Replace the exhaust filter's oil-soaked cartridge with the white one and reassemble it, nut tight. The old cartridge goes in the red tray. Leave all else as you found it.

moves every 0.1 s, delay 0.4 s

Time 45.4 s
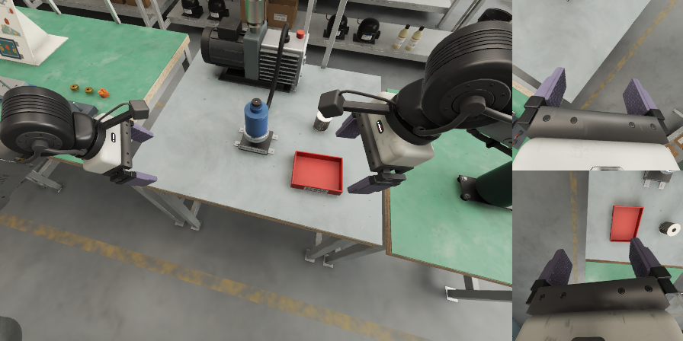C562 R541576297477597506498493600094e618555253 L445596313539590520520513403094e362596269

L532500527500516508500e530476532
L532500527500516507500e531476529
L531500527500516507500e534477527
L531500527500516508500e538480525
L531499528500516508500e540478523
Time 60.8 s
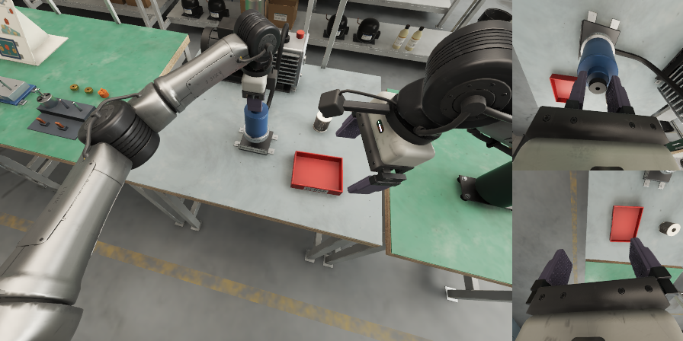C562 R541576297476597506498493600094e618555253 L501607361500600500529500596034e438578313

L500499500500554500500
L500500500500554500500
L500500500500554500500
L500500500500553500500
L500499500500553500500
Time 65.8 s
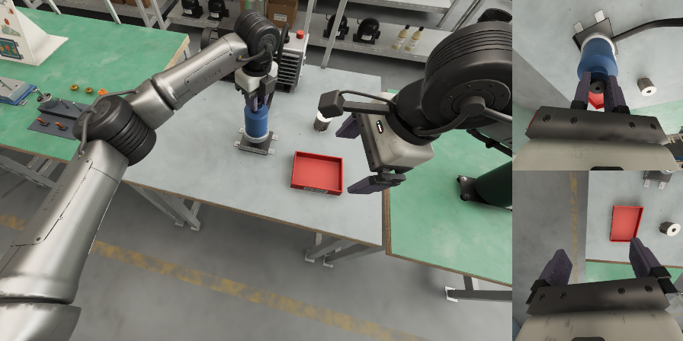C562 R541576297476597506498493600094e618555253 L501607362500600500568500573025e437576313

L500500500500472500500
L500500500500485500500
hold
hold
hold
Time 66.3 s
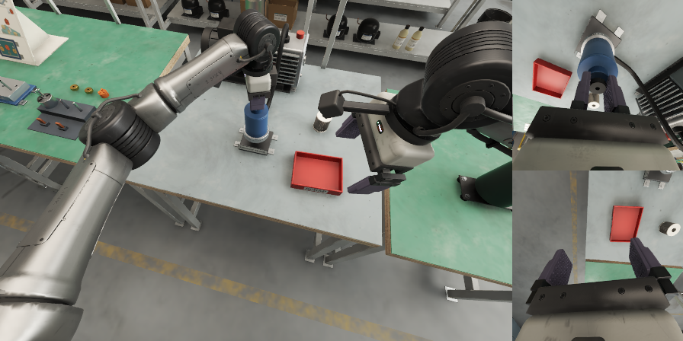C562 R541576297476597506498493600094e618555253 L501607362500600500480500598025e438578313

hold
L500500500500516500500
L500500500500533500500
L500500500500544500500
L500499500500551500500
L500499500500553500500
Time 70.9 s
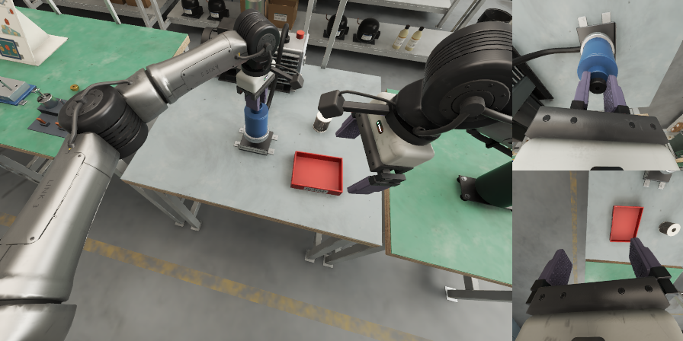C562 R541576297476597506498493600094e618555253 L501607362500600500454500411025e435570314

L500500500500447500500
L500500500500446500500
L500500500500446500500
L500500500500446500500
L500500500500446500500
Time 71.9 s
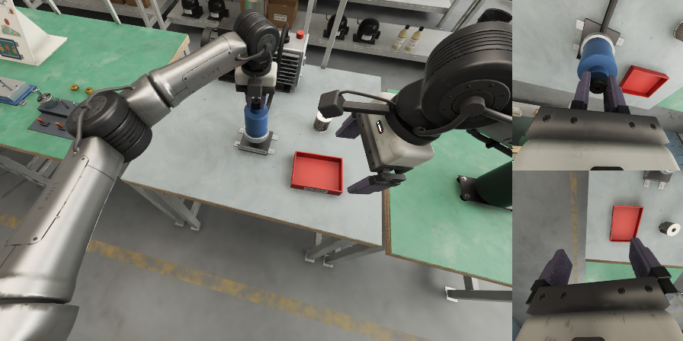C562 R541576297476597506498493600094e618555253 L501607361500600500600500500025e436574314

L500500500500446500500
L500500500500446500500
L500500500500448500510
L500500500500459500500
L500500500500472500500
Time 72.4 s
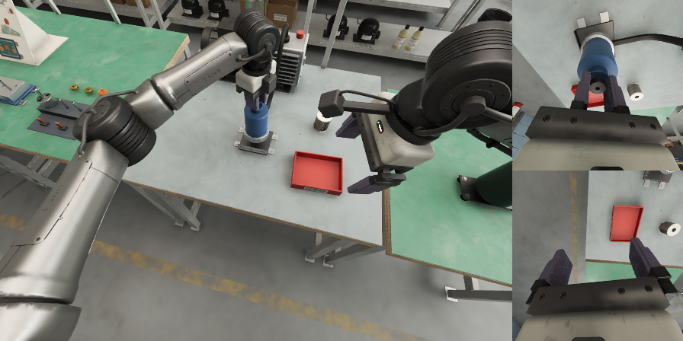C562 R541576297477597506498493600094e618555253 L501607362500600500552500585025e437576313

L500500500500485500500
hold
hold
hold
hold
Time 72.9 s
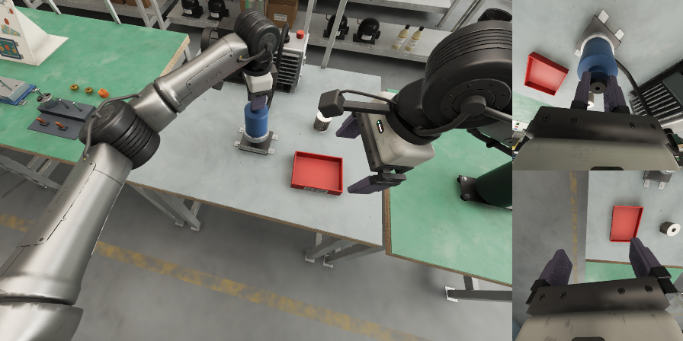C562 R541576297476597506498493600094e618555253 L501606362500600500472500596025e438578313

L500500500500516500500
L500500500500533500500
L500499500500544500500
L500499500500551500500
L500500500500553500500
L500500500500553500500
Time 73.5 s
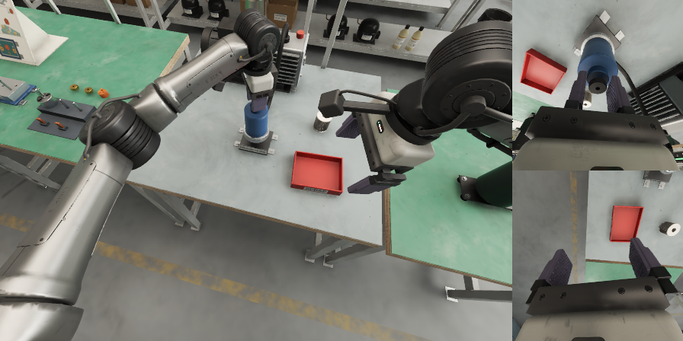C562 R541576297476597506498493600094e618555253 L501607362500600500477500597035e438578313

L500500500500554500500
L500500500500554500500
L500500500500553500500
L500500500500554500500
L499500500500554500500
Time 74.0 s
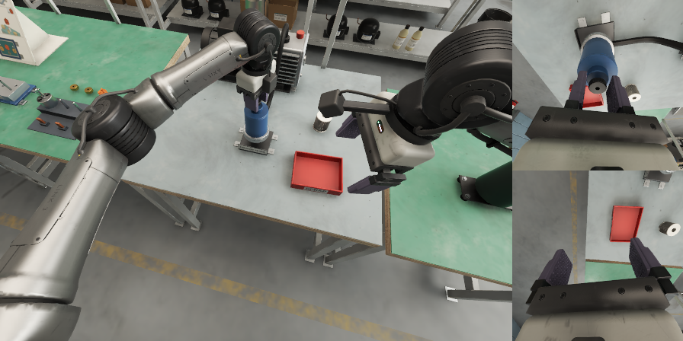C562 R541576297476597506498493600094e618555253 L501606362500600500565500576035e437575313

L500500500500554500500
L500500500500554500500
L500500500500553500500
L500500500500553500500
L500500500500554500500
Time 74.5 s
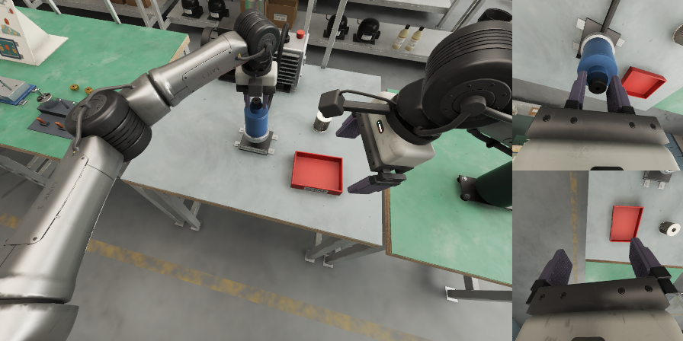C562 R541576297476597506498493600094e618555253 L501606361500600500599500483035e436573314

L500500500500554500500
L500499500500554500500
L500500500500554500500e502501501
L500500500500554500500
L500501500500553500500
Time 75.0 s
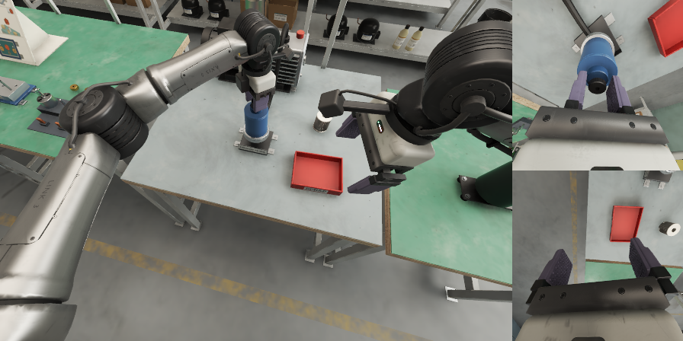C562 R541576297476597506498493600094e618555253 L501607361500600500537500407035e435570314

L500500500500554500500
L500500500500554500500
L500499500500554500500
L500500500500554500500
L500500500500553500500
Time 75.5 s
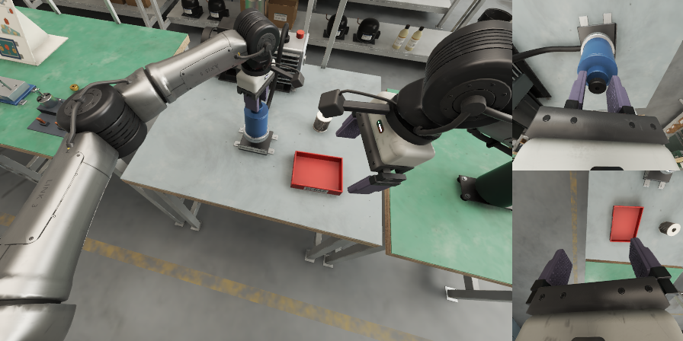C562 R541576297476597506498493600094e618555253 L501606362500600500440500420035e435570314

L500500500500553500500
L500500500500552500465
L500500500500542500500
L500500500500526500500
L500500500500498501500
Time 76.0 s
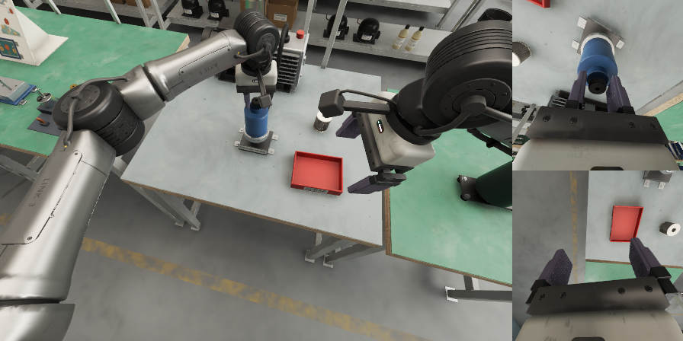C562 R541576297476597506498493600094e618555253 L501606361500600500400500510035e435568314

L500500500500473501500
L500500500500457500500
L500500500500450500500
L500500500500447500500
L500500500500446500500
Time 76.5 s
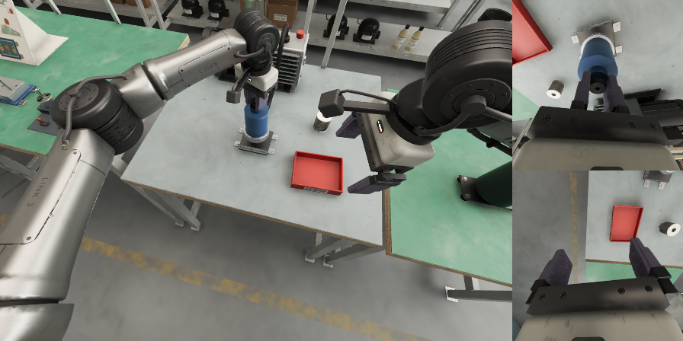C562 R541576297476597506498493600094e618555253 L501606361500600500421500561024e435567314

L500500500500446500500
L500500500500446500500
L500500500500446500500
L500500500500446500500
L500500500500446500500e502506500
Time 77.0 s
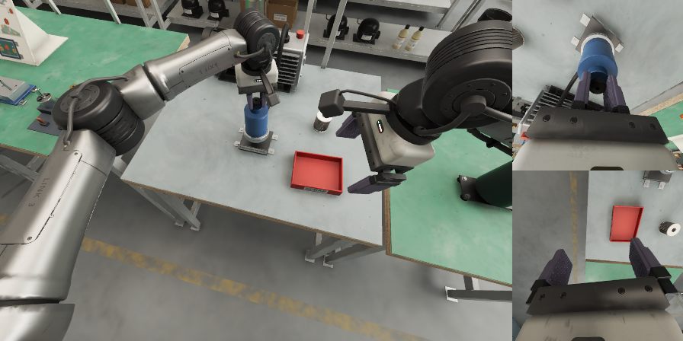C562 R541576297476597506498493600094e618555253 L501606361500600500403500474024e435568314

L500500500500446500500
L500500500500446500500
L500500500500446500500
L500500500500446500500
L500500500500446500500
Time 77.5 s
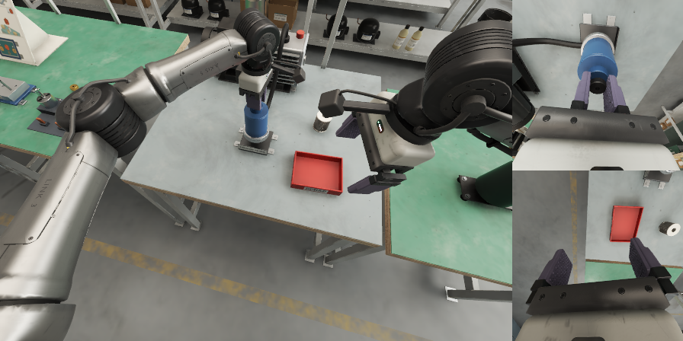C562 R541576297476597506498493600094e618555253 L501606362500600500472500404024e435570314

L499500500500446500500
L499500500500446500500
L500500500500446500500
L500500500500447500500
L500499500500447500500
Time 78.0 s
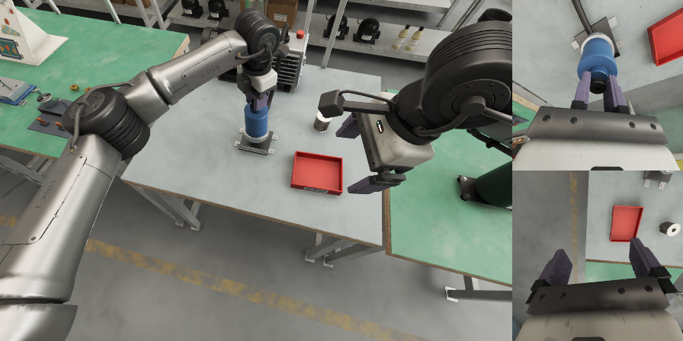C562 R541576297476597506498493600094e618555253 L501606362500600500568500427024e436572314

L500499500500446500500
L500499500500446500500
L500499500500446500500
L500500500500446500500e503508499
L500500500500446500500
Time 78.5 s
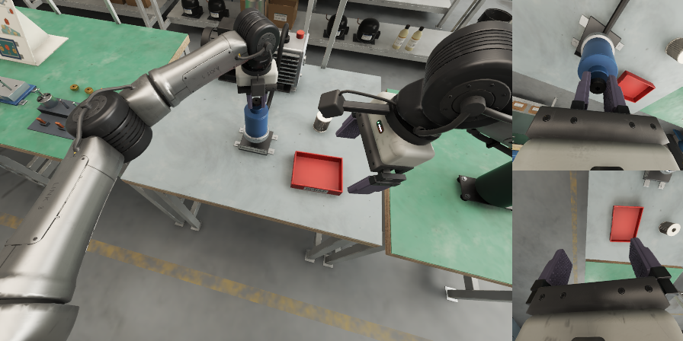C562 R541576297476597506498493600094e618555253 L501606362500600500598500519024e436573314

L501499499500447500500
L501499500500448500500
L500500500500459500500
L500500500500472500500
L500500500500485500500
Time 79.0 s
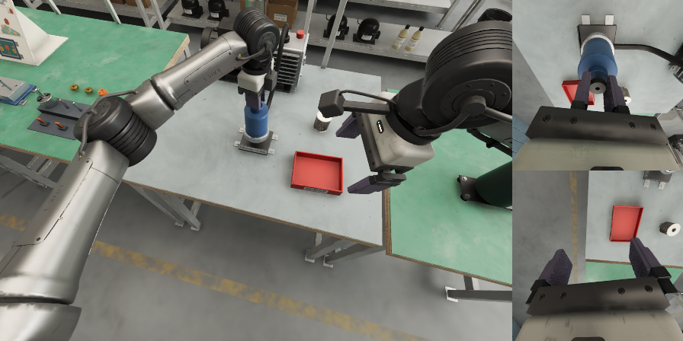C562 R541576297477597506498493600094e618555253 L501606362500600500534500594024e437576313

hold
hold
R493506510501503502500 L500490500
R486511521502506505500 L499481500
R483513526503509508500 L492476501503501498500
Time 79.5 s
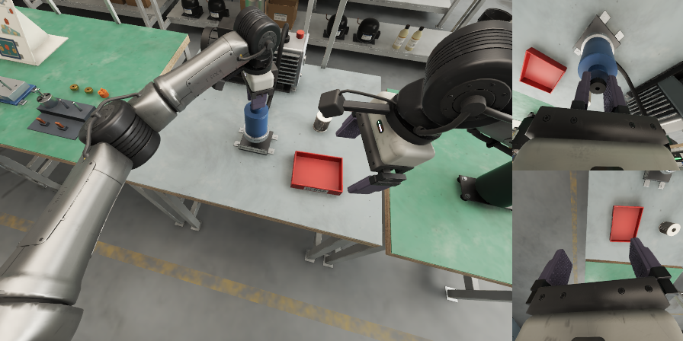C562 R541576297476597506498493600094e618555253 L501606362500600500469500595024e438578313

R483513526504512510500 L484477501507502497500
R483514525505514511500 L476482501511503495500
R483514526505515511500 L471488501514504493500
R483513526505514511500 L469493501516504492500
R483512526505514512500 L469495501516504493500
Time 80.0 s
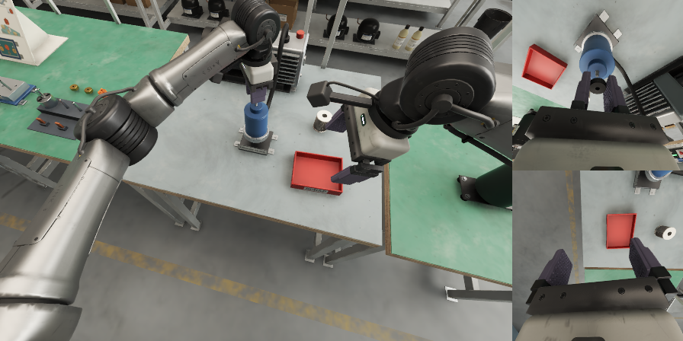C562 R536579304471595511507490599094e616558256 L500599362501600502469498595024e436575313

R484512526505514512500 L469496501516505493500
R484513526505514511500 L470496502516505493500
R484513526505515511500 L469495502517504493500
R484512525505515511500 L468495501517504492500
R485512525505514511500 L468495501516504492500
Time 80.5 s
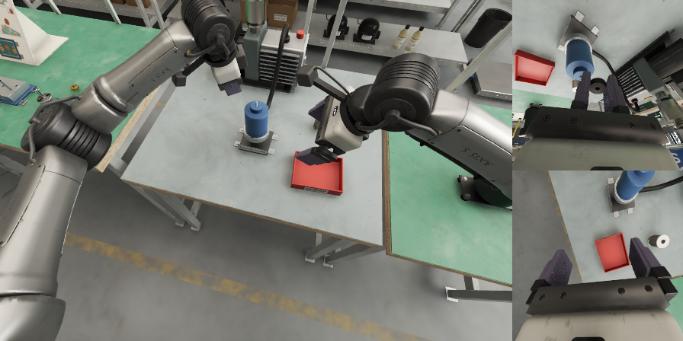C562 R527587319457585529535486593094e612567260 L485592362514595528474476593024e413578310

R484512526505514512500 L469495501516504493500
R485512526505514512500 L469495501516504493500
R485512526505514511500 L469495501516504493500
R484512527505514511500 L473496500511503495500
R484513527504513510500 L478497499505502498500
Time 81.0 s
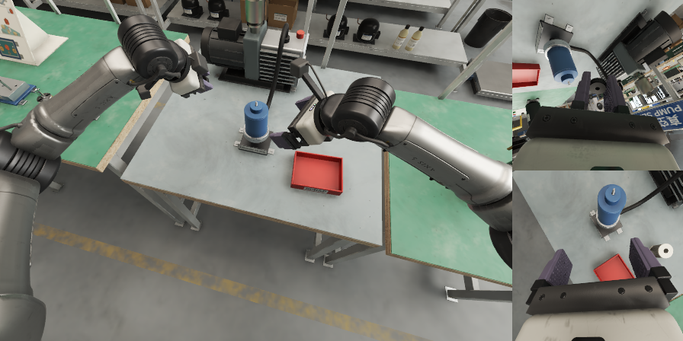C562 R518594333451572549562489578094e606577264 L467589363530578554476451584024e388583299

R487511523503509507500e480514507 L488498500502501499500
R491508517502505503500
R496505509
hold
hold
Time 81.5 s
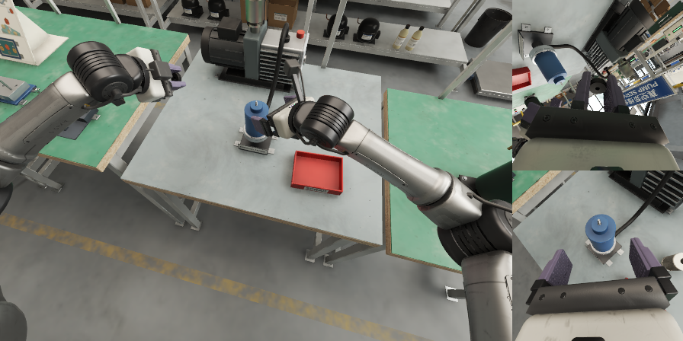C562 R509601348452556567581499559094e595590268 L452587363541561568475436573024e371584285

hold
R497507506
R492515513
R487521517
R485524519
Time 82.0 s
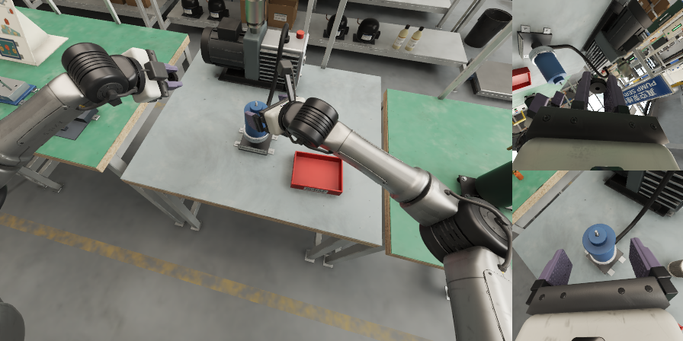C562 R507603353454554570584500555094e591591269 L451587363541560568475435572024e370584284

R488523518
R491518514
R494512510
R496508506
R498504503
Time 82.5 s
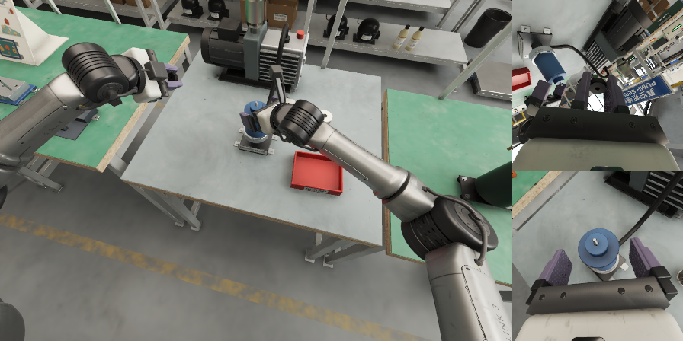C562 R502612360454554570583500555094e583595272 L451587364541560568475435572024e370584284

R499501501
hold
R500500500500500501468
hold
R501500500500500500500
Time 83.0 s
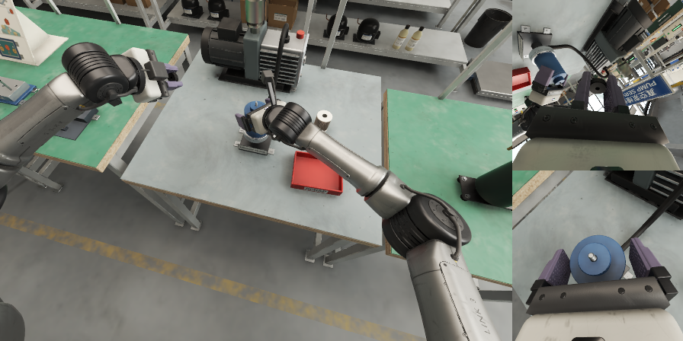C562 R499618365454554570583500555094e577597273 L451587363541560568475435572024e370584284

hold
hold
hold
hold
hold
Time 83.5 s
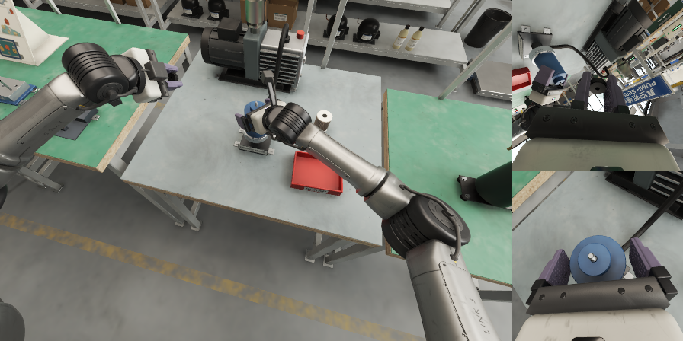C562 R499618365453554570583500555094e577597273 L451587363541560568475435572024e370584284

hold
R500500500500500500492
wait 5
R500490500
R500478500
R500462501
R500452501e504472508
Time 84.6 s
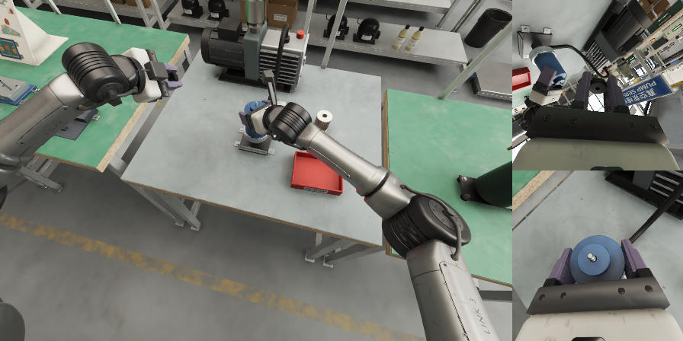C562 R499618365453554570583500555070e577597273 L451587363541560568475435572024e370584284

R500447500e504469508
R500449500e502470507
R498455499
R494463496
R485476488500499500500
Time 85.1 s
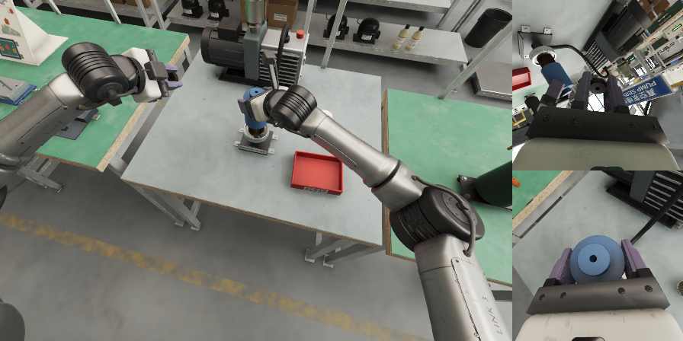C562 R499603365453554570584500555070e578589276 L451587364541560568475435572024e370584284

R476487480500498500500
R469502474500496500500
R465516471500495500500
R467530474500494500500
R472538477500494500500
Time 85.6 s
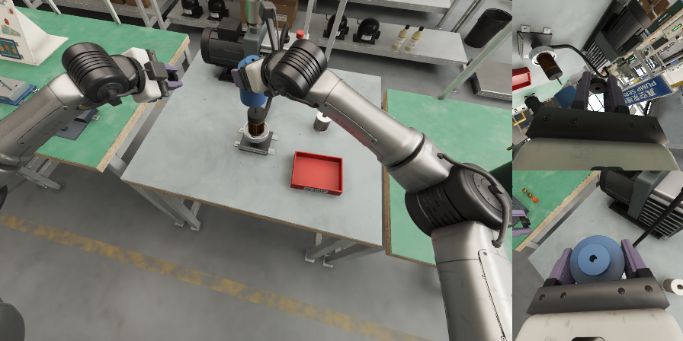C562 R496582362453554570583500556070e578577279 L451587364541560568475435572024e370584284

R476542480500494500500
R479545482500494500500e494526494
R480546483500494500500e493526493
R481546483500494500500e490527493
R483546486500495500500e491526492
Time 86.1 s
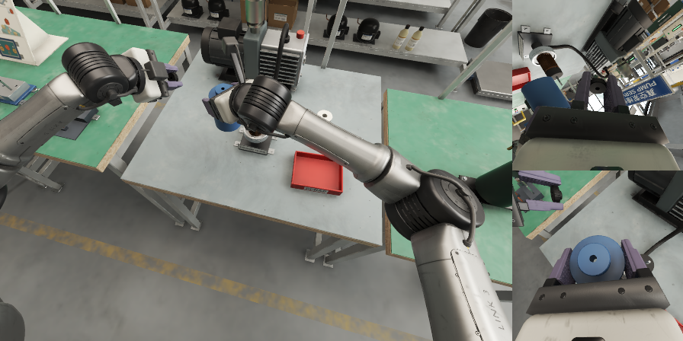C562 R479592348447554565578500563070e573585279 L451587363541560568475435572024e370584284

R487545489500495500500e492525491
R492538493e494521491
R497530496e496516493
R499520499
R500512500
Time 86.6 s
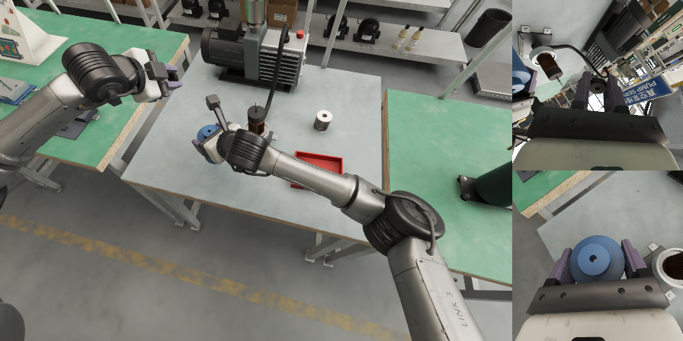C562 R467620339440554559570500572070e567602274 L451587363541560568475435572024e370584284

R500505501
hold
hold
R500500500500500500500
R500501500500500500524
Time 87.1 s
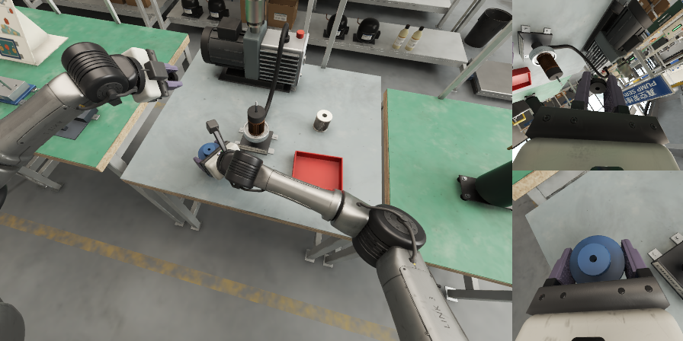C562 R465633337439554558569500573070e565608272 L451587363541560568475435572024e370584284

hold
hold
hold
hold
hold
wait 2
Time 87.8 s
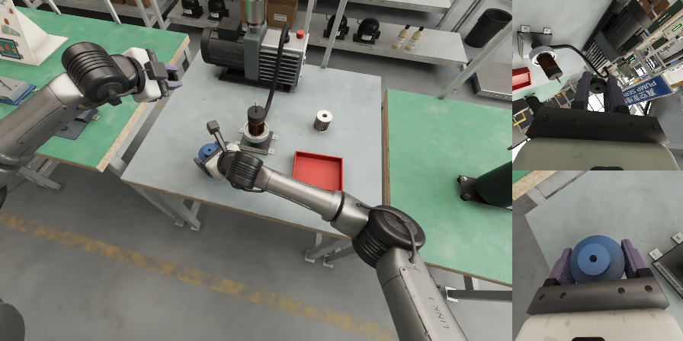C562 R465633337438554558568500573075e565608271 L451587364541560568475435572024e370584284

R501498499
R504489497
R507478495
R512468493500501500500
R517463494500502500500e519482504
R524465501499504500500e522479504
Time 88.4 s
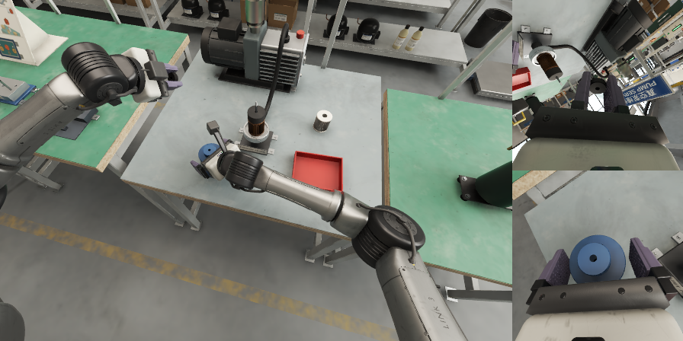C562 R465633337439554558568500573094e565608271 L451587363541560568475435572024e370584284

R532470510499506500480
R537477517500507499500
R539481521500507499500
R540483523499507500500
R541484523499508500500
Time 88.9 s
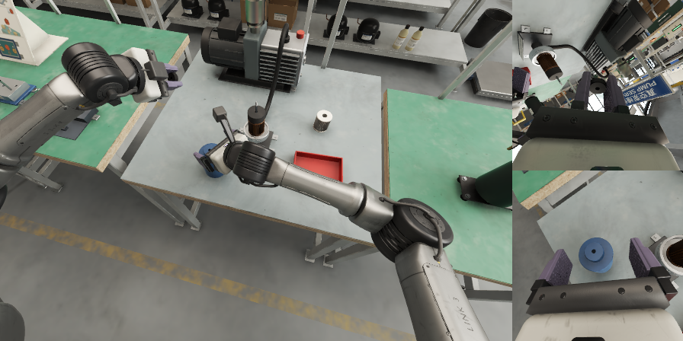C562 R475615336441554560572500570094e577599273 L451587364541560568475435572024e370584284

R538485522499507499500
R533487519500506499500e515485498
R524490514500504500500
R516493509
R508496505
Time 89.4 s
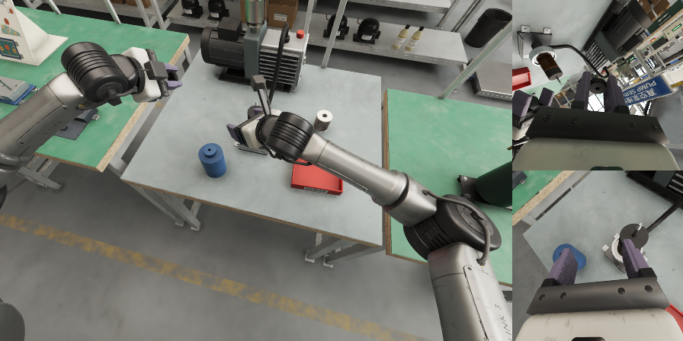C562 R495605346450555567580500560074e586593271 L451587364541560568475435572024e370584284

R503499502
hold
hold
R496507505
R492515512
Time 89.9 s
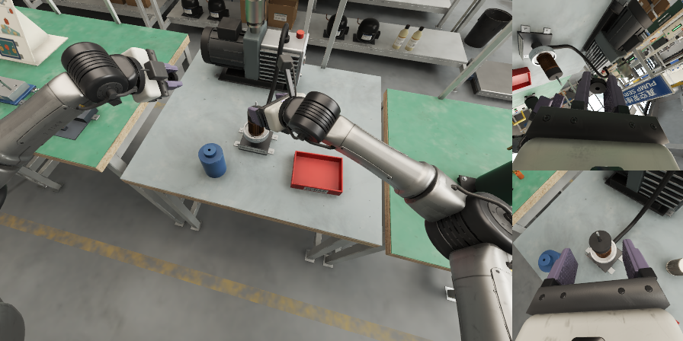C562 R507601352454556569583500555074e591588270 L451587363541560568475435572024e370584284

R487522517
R485525520
R487523518
R491517514
R494512510
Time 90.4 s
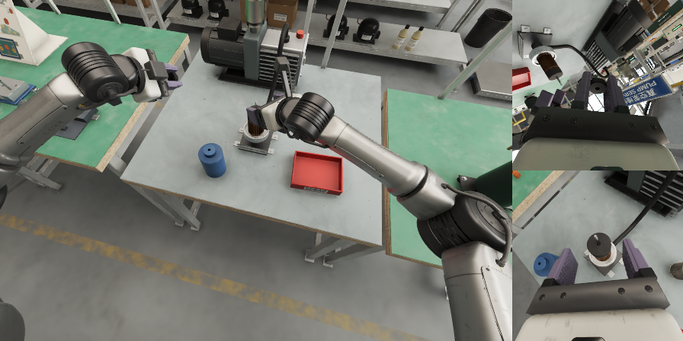C562 R505605356454556569583500555074e589589271 L451587364541560568475435572024e370584284

R496509506
R498504503
hold
hold
R500500500500500500472
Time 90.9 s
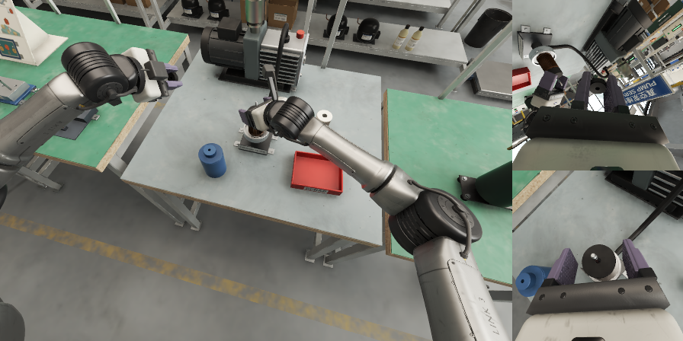C562 R499615364454556569583500555074e579593274 L451587364541560568475435572024e370584284

hold
hold
hold
hold
hold
hold
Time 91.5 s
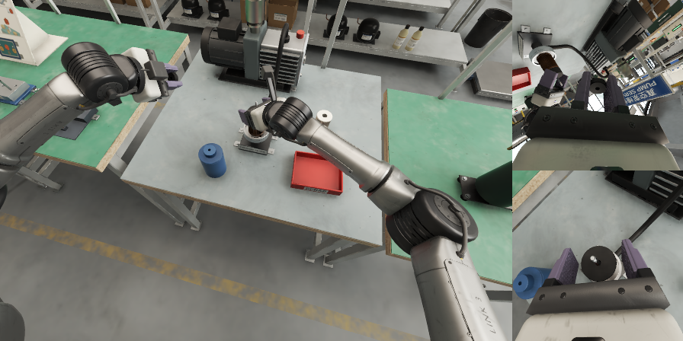C562 R499616365454556569583500555067e577594275 L451587363541560568475435572024e370584284

hold
R500490500
R500480500
R500467500
R500460500e504475506
R500461497
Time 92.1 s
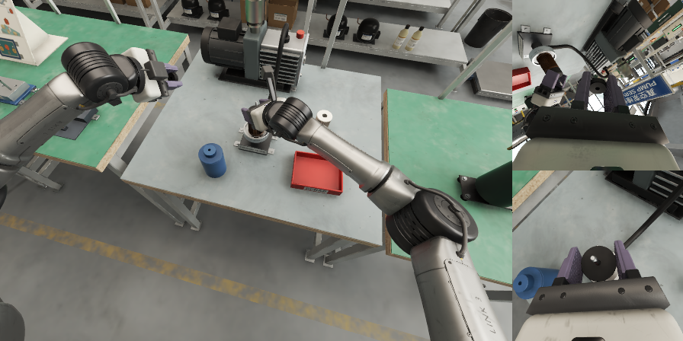C562 R499615365454556569583500555051e577594275 L451587363541560568475435572024e370584284

R500469493
R499481481500499500500
R499492470500498500500
R499508464500497500500
R498522462500496500500
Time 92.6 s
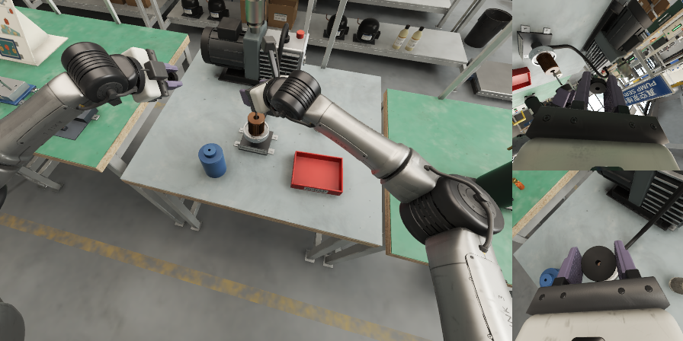C562 R499597364454556569583500555051e579584277 L451587364541560568475435572024e370584284

R497534466500495500500
R498541471500494500500
R499544475500494500500e511525485
R498545477500495500500e509524485
R498546478499495500500
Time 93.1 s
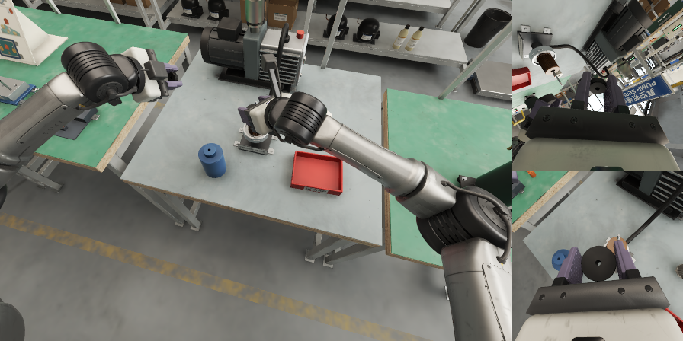C562 R498600346451556567580500559051e588587273 L451587363541560568475435572024e370584284

R498546479499495500500
R499546483500495500500
R500543487500496500500e501521486
R500536493e499516490
R500527497e497512493
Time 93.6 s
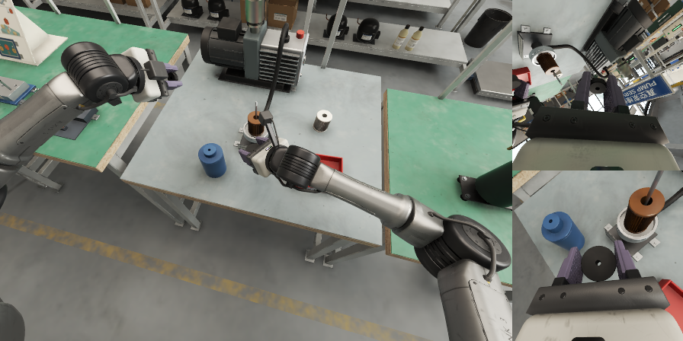C562 R497624333444556561574500567051e593601264 L451587364541560568475435572024e370584284

R500518499
R500512500
R500506500
hold
hold
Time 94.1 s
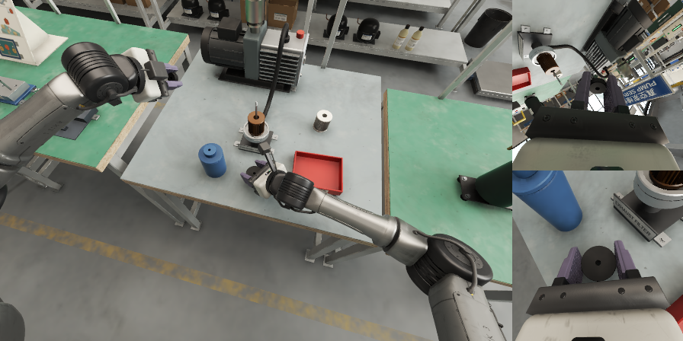C562 R497644328442556559571500570051e593612257 L451587364541560568475435572024e370584284

R500501500500500500523
hold
hold
hold
hold
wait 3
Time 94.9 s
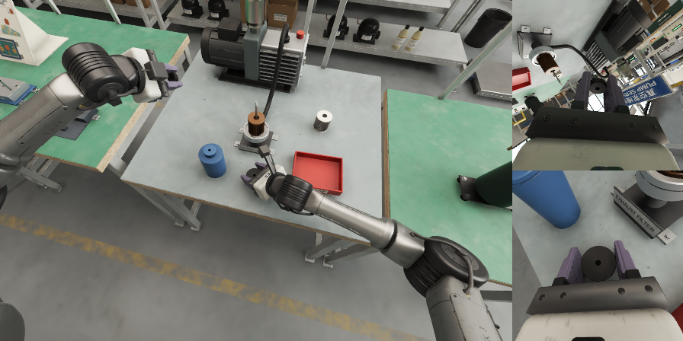C562 R497646328442556559571500570051e592614257 L451587364541560568475435572024e370584284

R502494498
R506483494
R511473494
R513467497500501500500e516482502
R512464508500503500500e510478508
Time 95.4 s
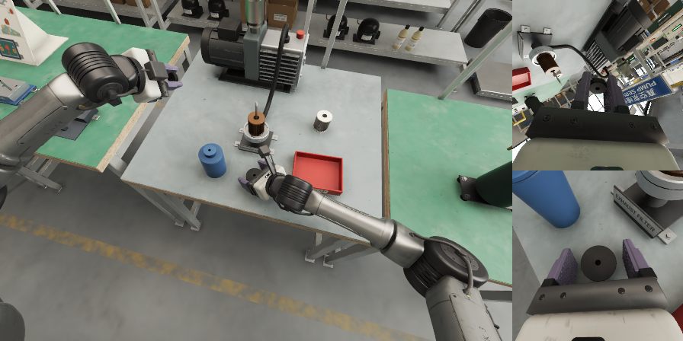C562 R497646328442556559571500570074e592614256 L451587364541560568475435572024e370584284

R510464522500506500500e501478513
R508465533500508500500
R506467538500508500500
R506471538500508500500
R506473536500507500500
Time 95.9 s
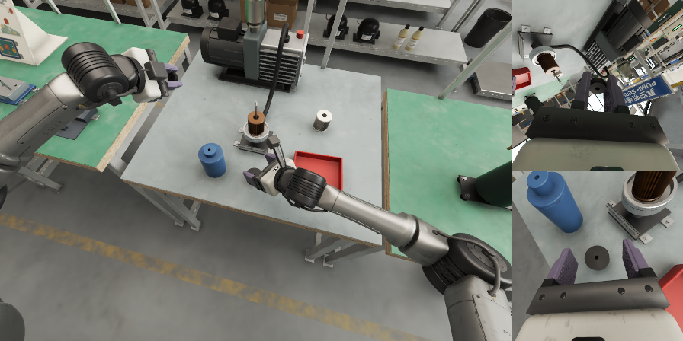C562 R502631327443556560573500569074e598606258 L451587363541560568475435572024e370584284

R505478529500506500500
R503484520e493485510
R501491512
R501496505
hold
